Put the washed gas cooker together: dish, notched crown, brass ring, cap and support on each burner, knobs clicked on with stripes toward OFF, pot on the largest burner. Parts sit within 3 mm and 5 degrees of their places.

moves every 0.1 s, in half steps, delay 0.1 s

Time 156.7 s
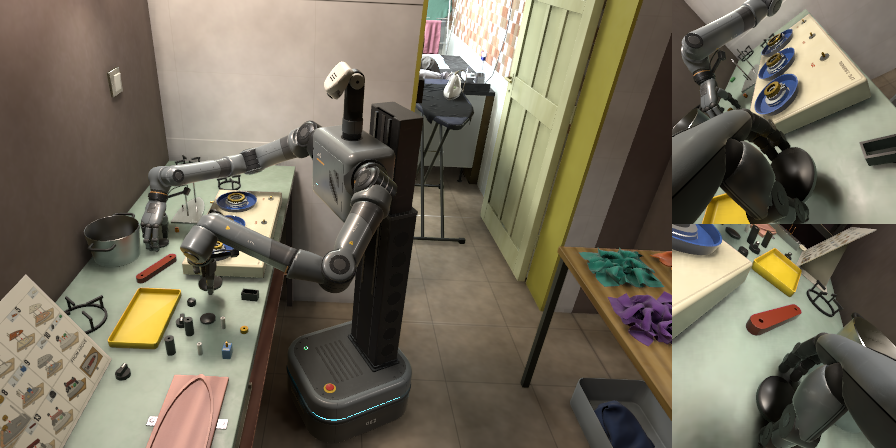C530 R357731611500600499485499401067t516505624i527588625m506588625r487540567e426687693 L416715538499600502529502404060t516494623i527417625m506418624r486457557e507683510

R502516501t501501500
Rt501504500i499494500m500494500
Rt501510500i499489500m500489500
Rt501511500i499488500m500488500
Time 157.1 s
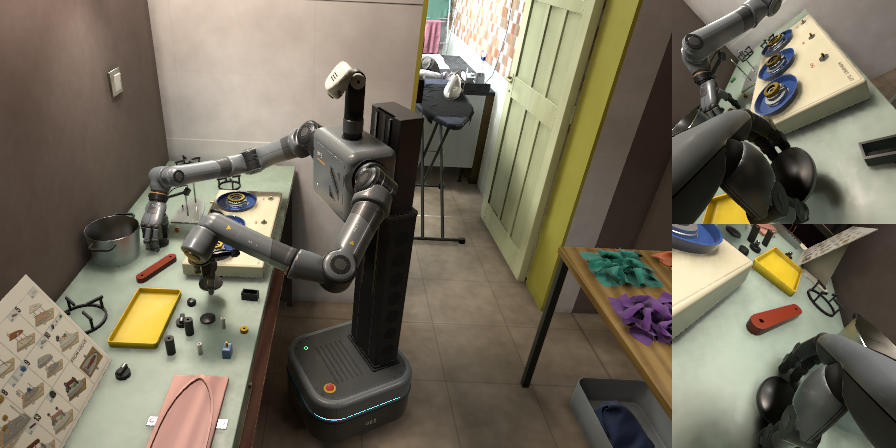C530 R358731611500600499485499401066t516504624i527585625m506587625r487540567e426687693 L417714538499600502529502404060t516494623i527417625m506418624r486457557e507683510

Rt501512500i500495500m500490500
Rt501512500i500495500
Rt501512500i500500499
Rt501502500i500499500
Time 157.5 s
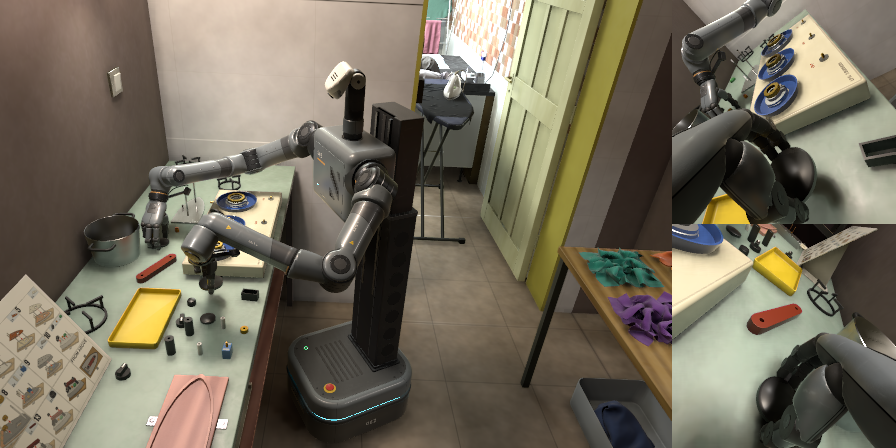C530 R358731612500600500485500401052t516508624i526578625m506576625r487540567e426687693 L417714539499600502529502404060t516494623i527417625m506418624r486457557e507683510

Rt501508500i500496500m500496499r500500498
Rt501514499i499493499m500493498r500500497
Rt501518499i499491499m500492498
Rr500500497
Rt502519498m500493498r500500497
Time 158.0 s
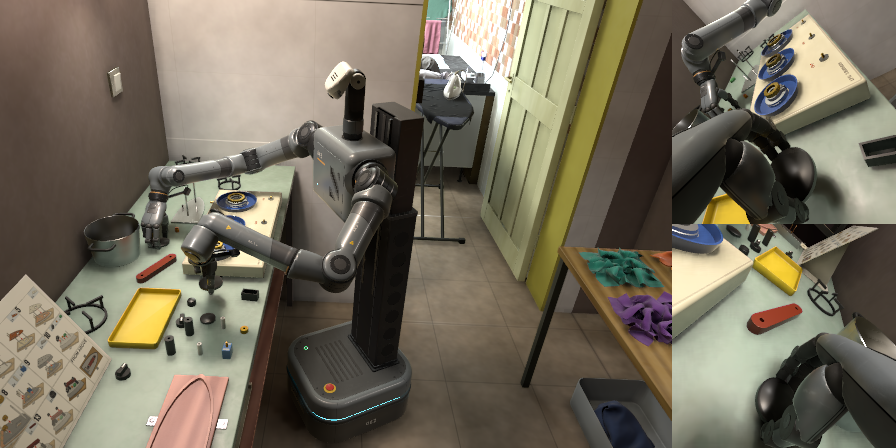C530 R358731612500600500485500401048t516509623i526574624m506572624r487540565e426687693 L417714538499600502529502404060t516494623i527417625m506418624r486457557e507683510

Ri500493499r500500497
Rm500493499r500500497
Rr500500497
R500506500
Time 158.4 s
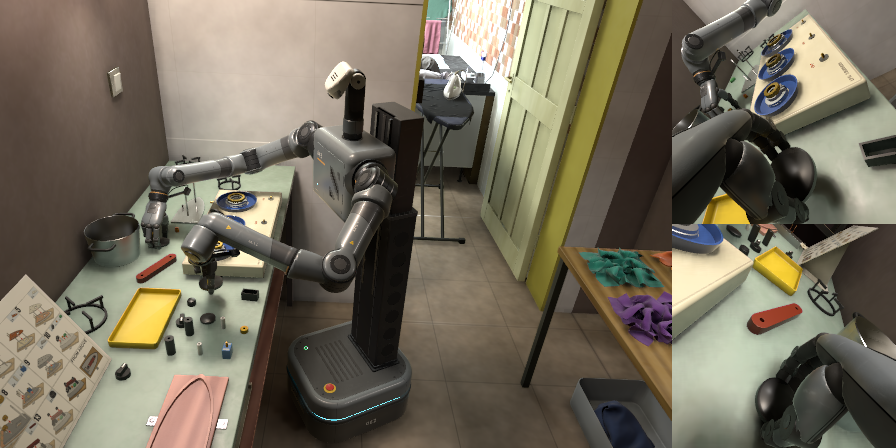C530 R358731612500600500485500401047t516509623i526574624m506572624r487540561e426687693 L417714538499600502529502404060t516494623i527417625m506418624r486457557e507683510

R500492500r500501497
R503468500
R507440501
R519420506499496502500
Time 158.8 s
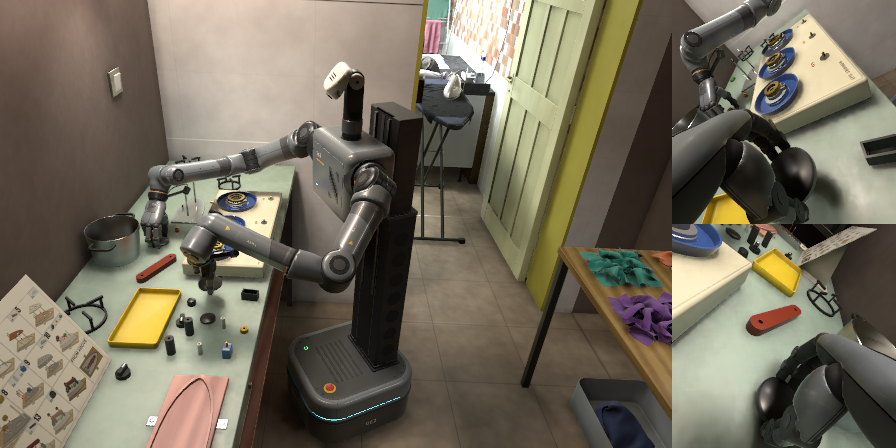C530 R358729611501600499485499401047t516510623i526574624m506572625r487541558e426687694 L416715538500600502529502404060t516494623i527417625m506418624r486457557e507683510

R533412507500492500500r500501499e495468527
R551420512500486500500
R568434516500484500500
R582454520501480498500
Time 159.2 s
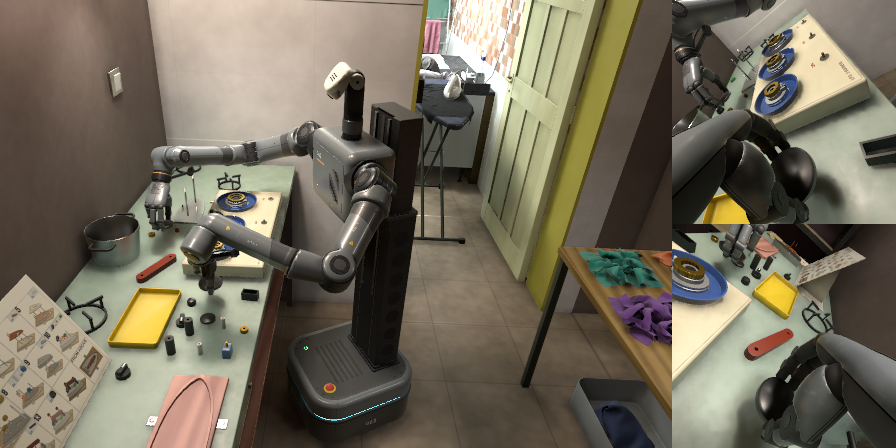C530 R364712613500600499491499400047t516510623i526574624m506572625r487542557e425681700 L416715538500600502529502404060t516494623i527417625m506418624r486457557e507684510

R592472521501478498500
R597488522501476498500
R597500522500476497500
R592502521500478497500
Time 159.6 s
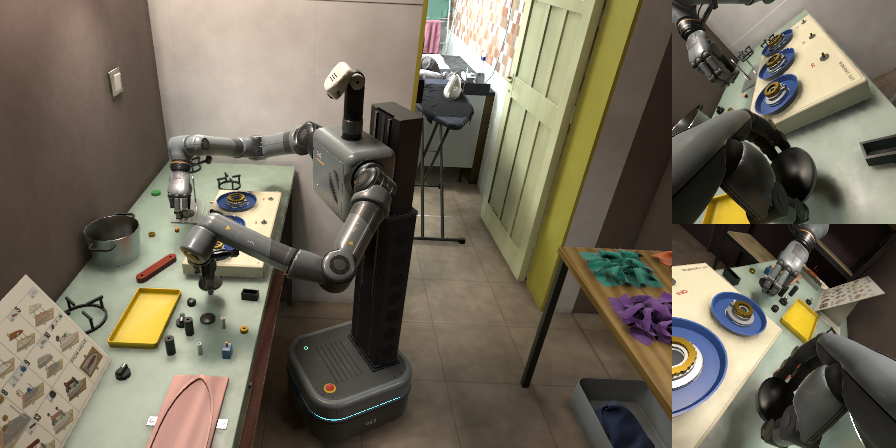C530 R383704617500600499506499400047t516510623i526574624m506572625r487542556e431679710 L416715538500600502529502404060t516494623i527417625m506418624r486457557e507684510

R584498519501480498500
R566492515501484498500
R545488509501490498500
R522490505500494500500
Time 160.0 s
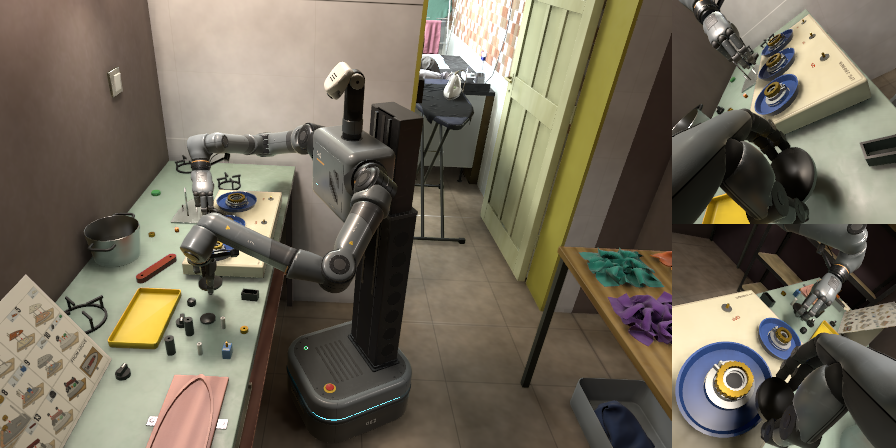C530 R401704621500600499520499402047t516510623i526574624m506572625r487542556e437679718 L416715538500600502529502404060t516494623i527417625m506418624r486457557e507684510

R509494502 Lt500482499i500508500
hold
hold
hold
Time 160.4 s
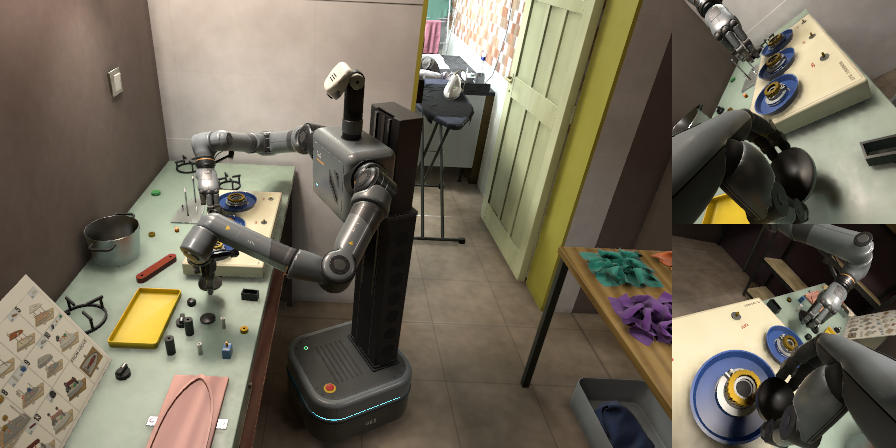C530 R404702622500600499523499403047t516510623i526574624m506572625r487542556e438679719 L416715538500600502529502404060t515494623i527417625m506418624r486457557e507684510

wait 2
Rt501518498m500492497r500501500
hold
Lt502483499
hold
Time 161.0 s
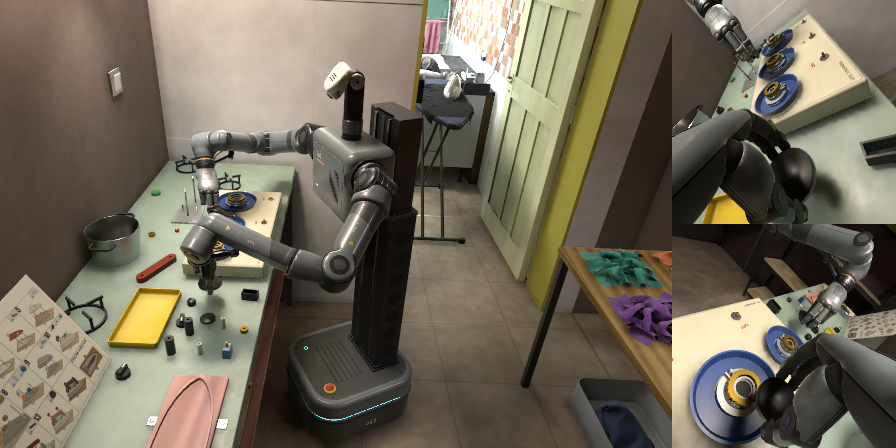C530 R404702622500600499523499403047t516510623i526574624m506572624r486543556e438679719 L416715538500600502529502404060t515494623i527417625m506418624r486457557e507684510

hold
R514502499
R527504496
R535510496
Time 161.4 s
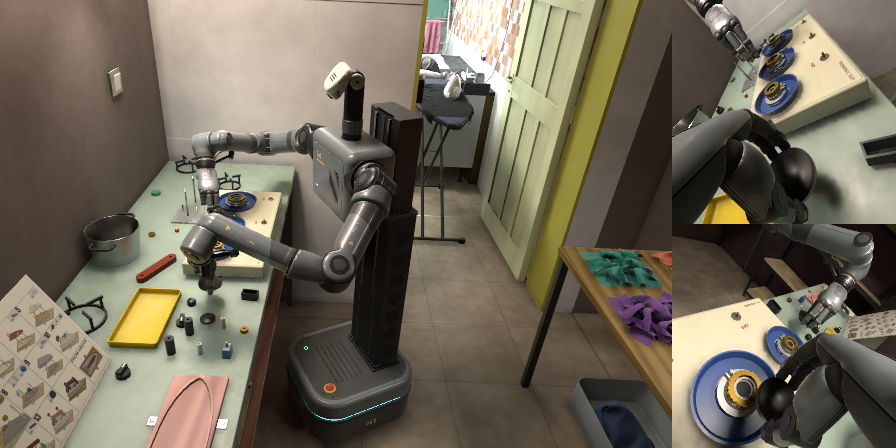C530 R405703622500600499523499403047t516510623i526574624m506572624r486543556e438679719 L416715538500600502529502404060t515494623i527417625m506418624r486457557e507684510

R541518495499498502500
R532522496
R520522498
R508522499
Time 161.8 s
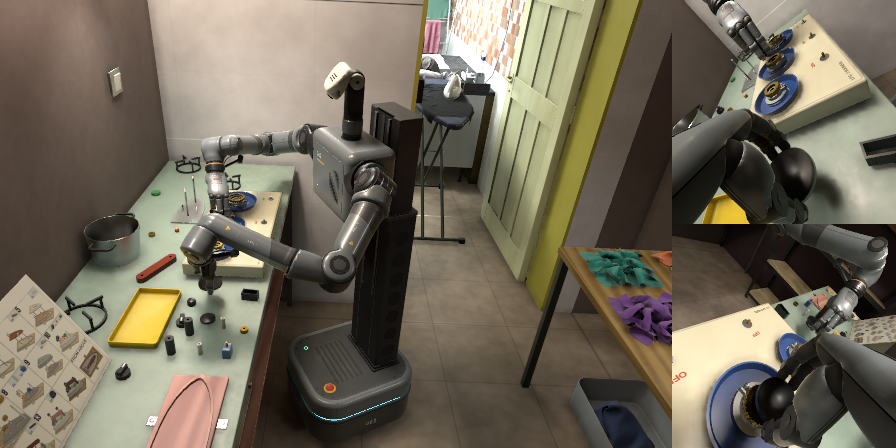C530 R412706620499600498524499403047t516510623i526574624m506572624r486543556e441680721 L416715538500600502529502404060t515494623i527417625m506418624r486457557e507684510

R503522500
R500518500
R500510500
R500504500
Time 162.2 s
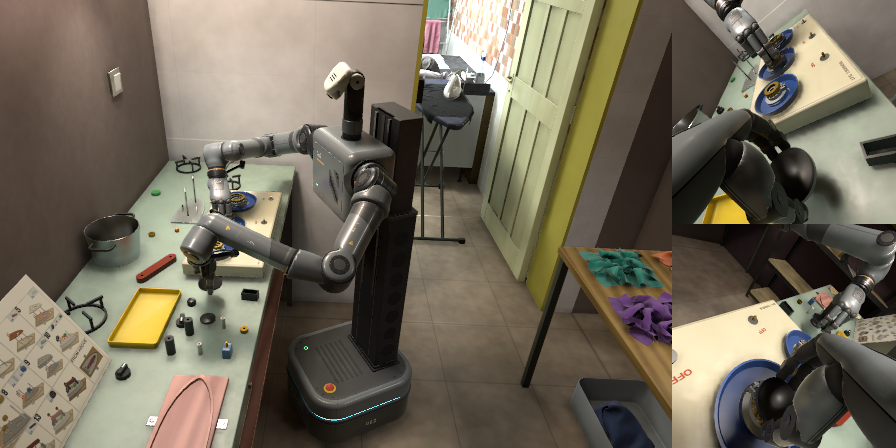C530 R413711620500600498524499403047t516510623i526574624m506572624r486543556e443681722 L416715538500600502529502404060t515494623i527417625m506418624r486457557e507684510

Lt503482499
hold
hold
R502500501t500509500i500496500m500496499
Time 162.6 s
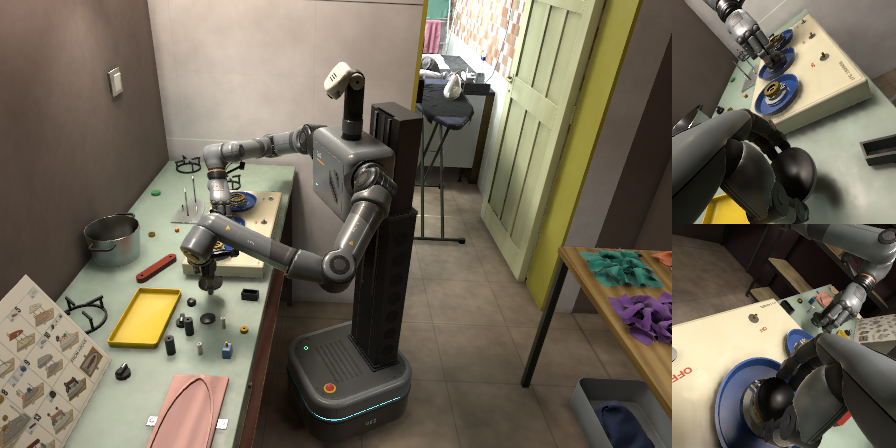C530 R413711620500600498524499403047t516510623i526574624m506572624r486543556e443682722 L416715538500600502529502404060t517494623i527417625m506418624r486457557e507684510

Rt500499500i500499500m500499500
Ri500501500m500501500
Rt500499500i500502500m500502500
R500500500t500499500i500503500m500503500 Lt500483499i500508499
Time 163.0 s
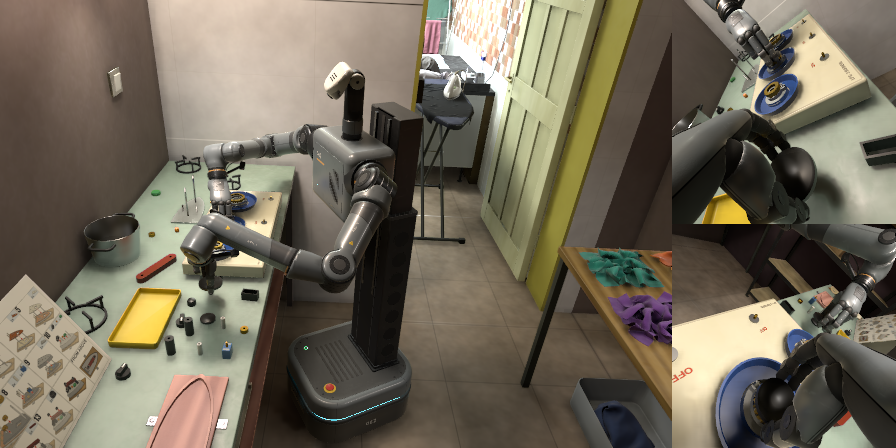C530 R413711620500600498524499403050t516508623i526576625m506573625r486543556e443682722 L416715538500600502529502404060t517494623i527417625m506418624r486457557e507684510

Rt500498500i500503500m500503500
Rt501495500i501509500m500511500r500499504
Rt501497500r500498506
Rt501501500m500508500r500497507
Rt500503500r500499506
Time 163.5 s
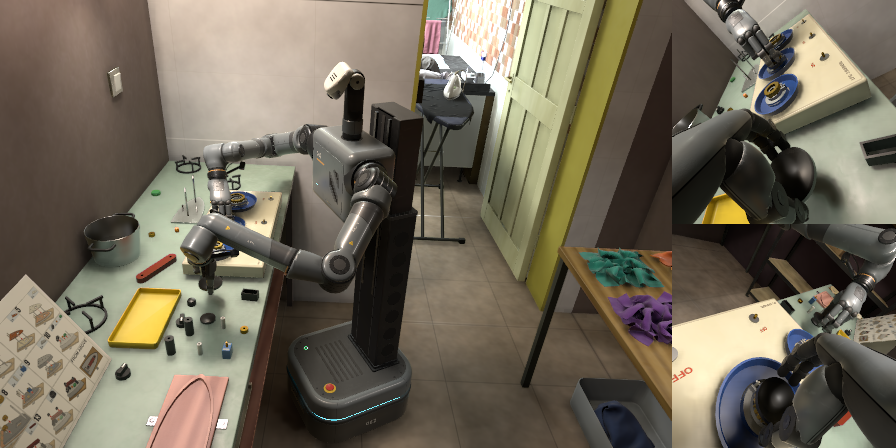C530 R413711620500600498524499403062t517504623i527583625m506582625r487542560e443682722 L416715538500600502529502404060t516494623i527417625m506418624r486457557e507684510

R500490500 L500492503
R500476500r500500503 L499478510
R494460510500506500500t500507500i499494500m500494500 L499466526
R482448527500514500500t500512500i499489500m500489500 L497458547500498500500
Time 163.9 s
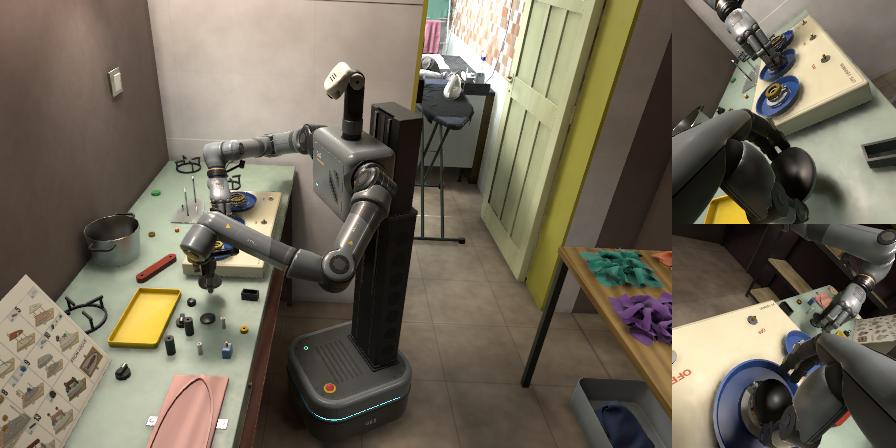C530 R413709620500600498524499403062t517507623i527585625m506585625r487541566e442681722 L416713539500600502529502404060t516494623i527417625m506418624r486457557e506683510

R467448548500522500500t500513500i499488500m500488500 L494458571500496500500
R454458566500530500500t500511500i499488500m500488500 L493464589500496500500
R448470574498536499500t500510500i500495500m500495500 L492472599500496500500
R446476575498538499500t500508500i499495500m500495500 L491476603500494500500
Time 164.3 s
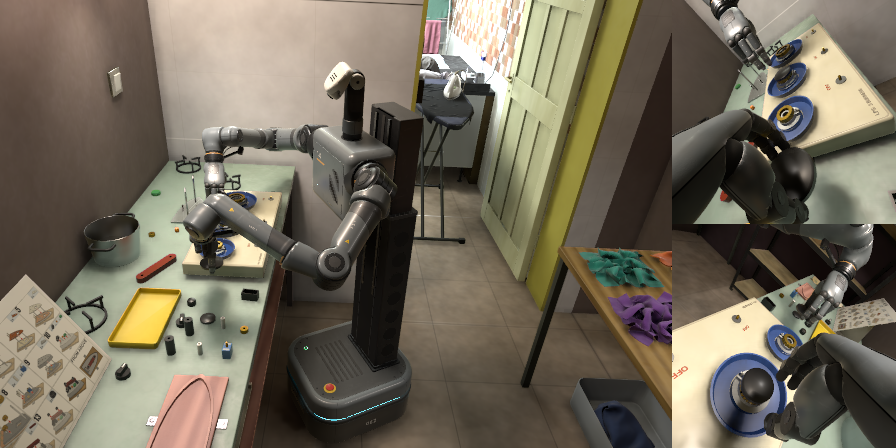C530 R406699630499600498508498400037t517520623i526573625m506573625r487540567e446676727 L415705553500600502531502405060t516494623i527417625m506418624r486457557e503682512

R446482575500538500500t500502500i500496500m500496500 L491482603
R449486575500536500500t500503500 L491486603502496501500e465500523
R451488576499536502500t500503499m500498499 L491488603502494501500
R452490575499538502500t500501500m500499500 L493492604500494500500
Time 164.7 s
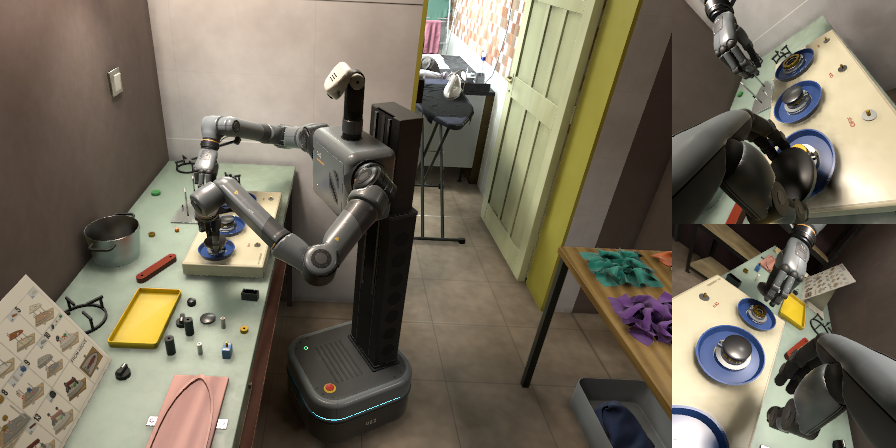C530 R395695646499600497480497402025t517526623i525567625m506567625r487540567e455676733 L413701576500600502534502406060t516494623i527417625m506418624r486457557e495683517

R455492575500538500500t500502499i500498499m500498499 L493494604499494502500
R455494575500536500500t501507499i500495499m500495499r500500498e526498512 L491494603
R455496575500536500500t500500501i500501500m500500501r500500501 L493496604502496501500
R458496574499538502500t500498501i500502501m500501501r500500501 L494498603502494501500
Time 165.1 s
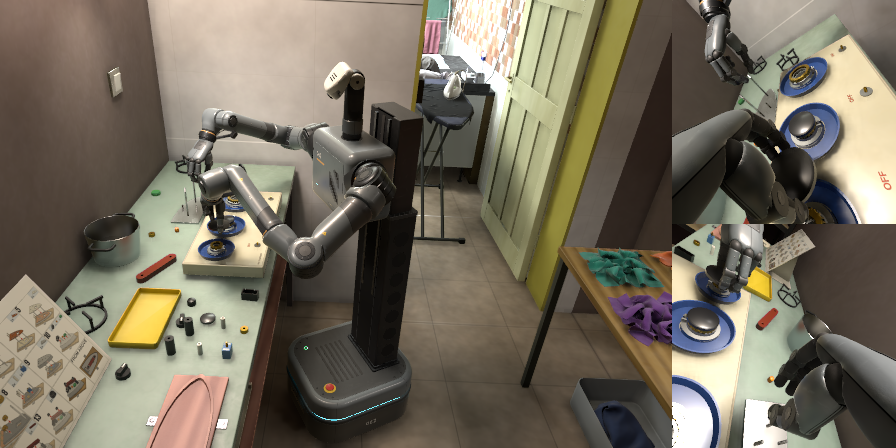C530 R384693663498600497453496412019t517529623i525564624m506565624r487540566e462677735 L411700598500600501538501408060t516494623i527417625m506418624r486457557e485683525

R461498574500538503500r500500501 L491498603502494501500
R461498574502536501500m500501500 L491498603502496501500
R462498573500536500500 L493498604502496501500
R463500574499538502500 L493498604500494500500
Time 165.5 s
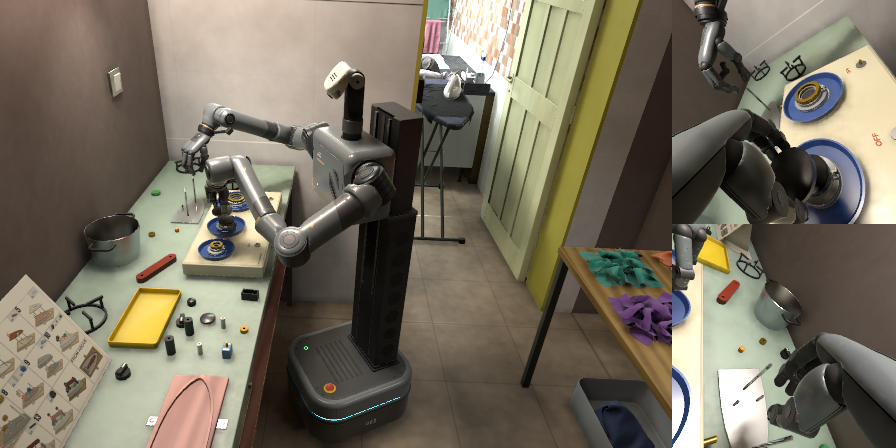C530 R375692679497600497430496428022t517528624i525567625m506566625r487540567e466678737 L410700621500600502542502409060t516494623i527417625m506418624r486457557e476682537

R466500574499538502500 L494498603499494502500e459466557
R466500574500536503500 L494498603500494503500e462462557
R467500572500536503500 L492500596e470472563
R469500573500538500500 L493500586502496501500
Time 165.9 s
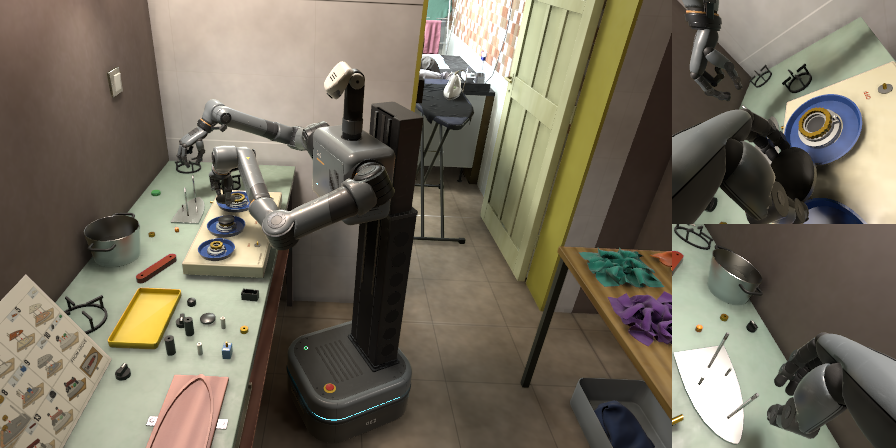C530 R367692696495600497413495450022t517527624i525567625m506566625r487540567e468679737 L408700644499600501545501411060t516494623i527417625m506418624r486457557e467676550

R470502572500538500500 L493498567
R473502572500538503500 L495498546502498501500e490486533
R473502572500538503500 L498498524500498500500e492484519
R473502572502536501500 L501498508e496490505
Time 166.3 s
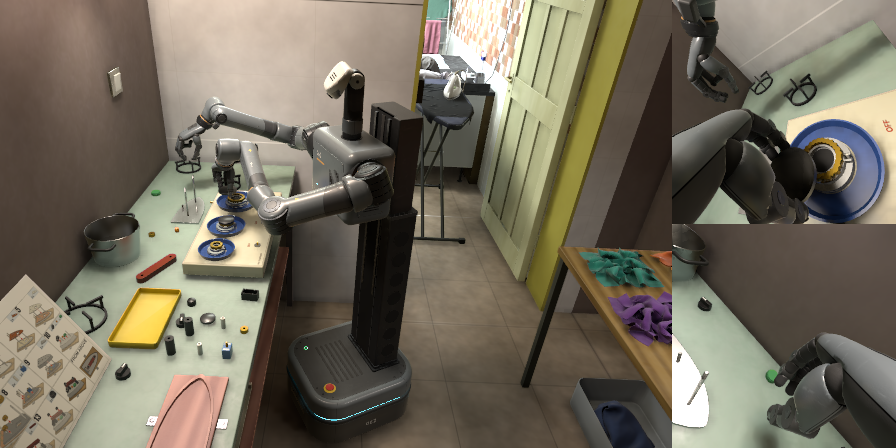C530 R361693712494600498403494477022t517527624i525567625m506566625r487540567e469678737 L407700659499600501547502412060t516494623i527417625m506418624r486457557e463672562

R476504571502536501500e495486503 L500498500502500501500
R479506571500538503500
R479506571500538503500
R479506571500538503500
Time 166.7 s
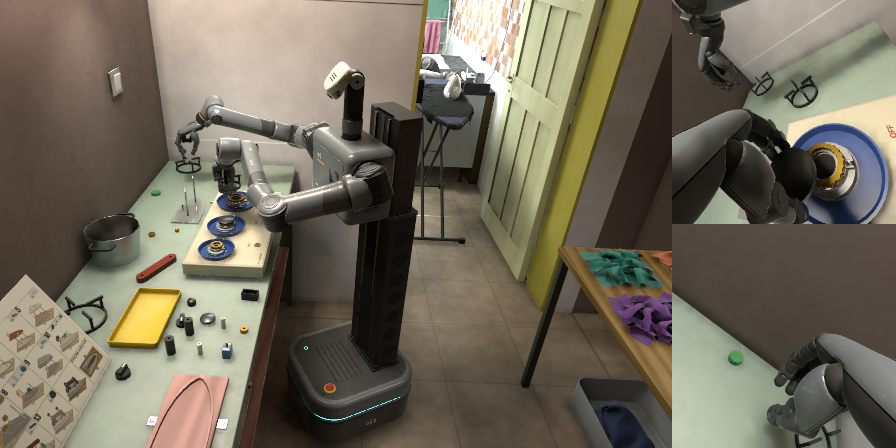C530 R355694728493600500400493505022t517527624i525567625m506566625r487540567e468676738 L406700660499600502548502412060t516494623i527417625m506418624r486457557e463671563

R480508573502536501500
R483508572502536501500
R484510571502538501500
R486510572500538503500
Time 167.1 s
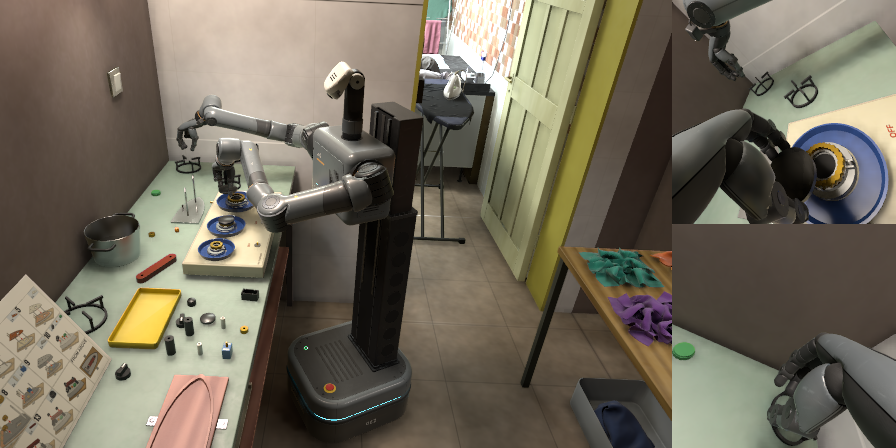C530 R351696744493600502406492532022t517527624i525567625m506566625r487540567e465675737 L406700660499600502548502412060t516494623i527417625m506418624r486457557e463671563

R486514572500538503500
R487518571502538501500
R489520572502536501500e474486494
R492522572502536501500
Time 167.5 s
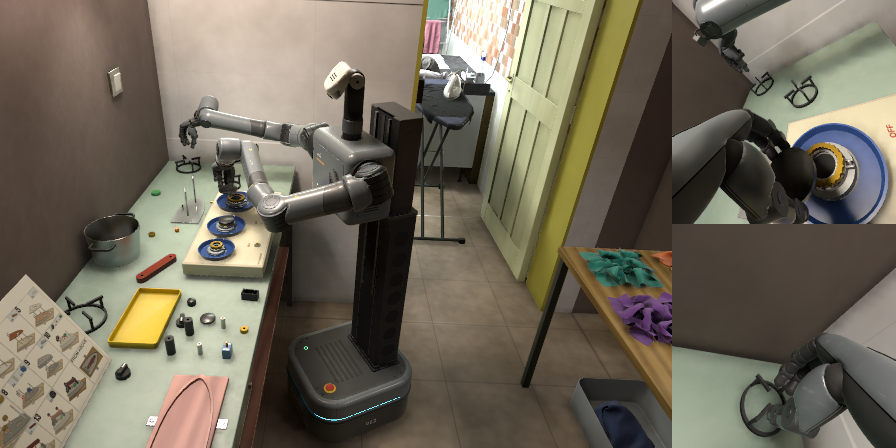C530 R348699760493600505419491558022t517527624i525567625m506566625r487540567e460674735 L406700660499600502548502412060t516494623i527417625m506418624r486457557e463671563

R493528567502536501500
R493536560502532501500
R495538546502524501500
R498534524502514501500
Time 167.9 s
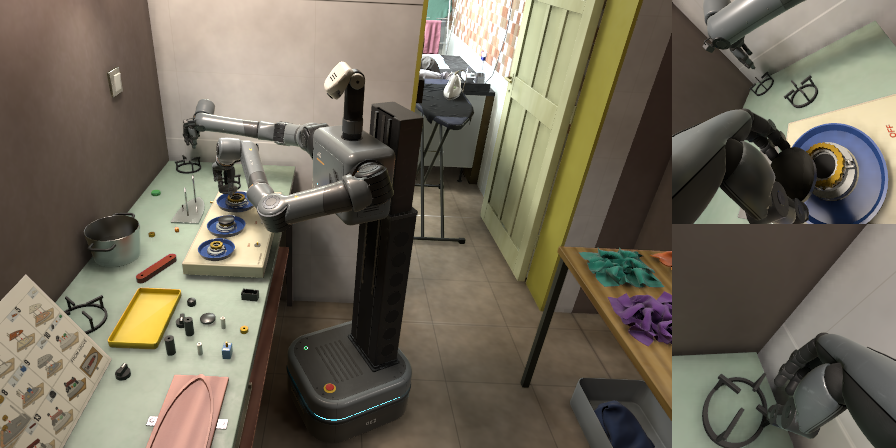C530 R346705775494600507437491577022t517527624i525567625m506566625r487540567e453673733 L406700660499600502548502412060t516494623i527417625m506418624r486457557e463671563

R499524510
R502510501500502500500
hold
hold
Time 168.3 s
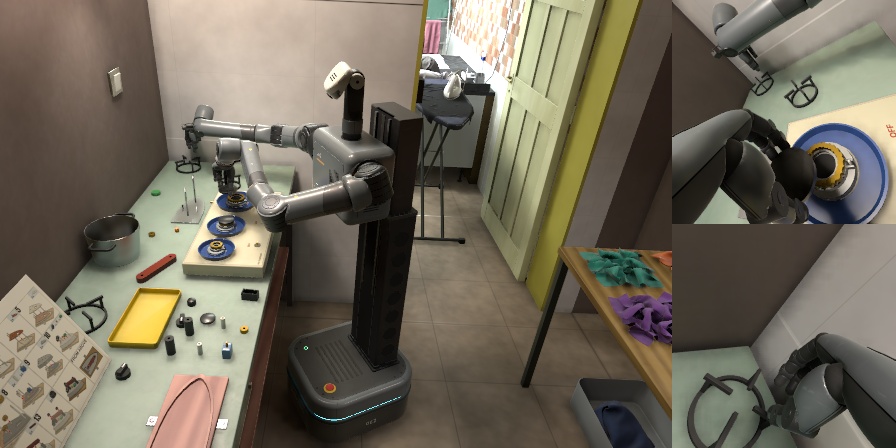C530 R346711778494600508442490581022t517527624i525567625m506566625r487540567e451674731 L406700660499600502548502412060t516494623i527417625m506418624r486457557e463671563

R500500500
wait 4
L503498500
hold
hold
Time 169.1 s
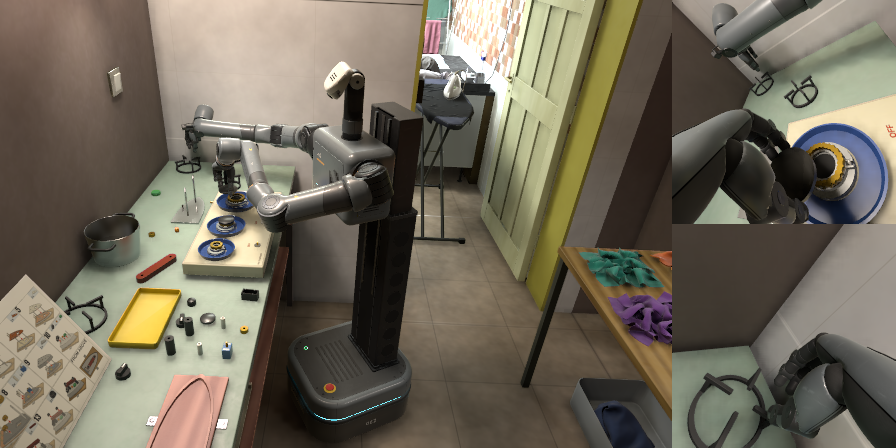C530 R346711778494600508442490581022t517527624i525567625m506566625r487540567e451674731 L407700660499600502548502412060t516494623i527417625m506418624r486457557e463671563

hold
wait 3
R503512500 L508502509
R504526498503498500500 L516506519
R503534500 L524514528e496492507
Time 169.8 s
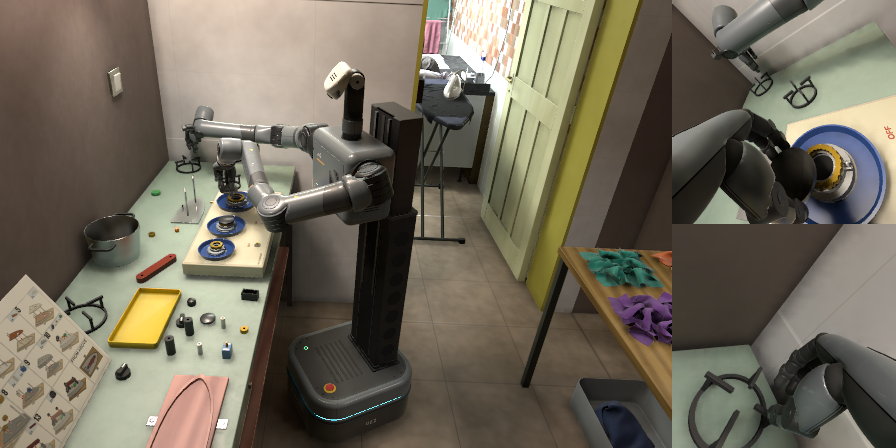C530 R346713778494600508442490581022t517527624i525567625m506566625r487540567e451675731 L408700662499600502548502412060t516494623i527417625m506418624r486457557e463671563

R500532500 L525522532e495484506
R500530500 L519526521e496486502
R501526498 L512526510e497492500
R501520498 L505524504500498500500e497494500
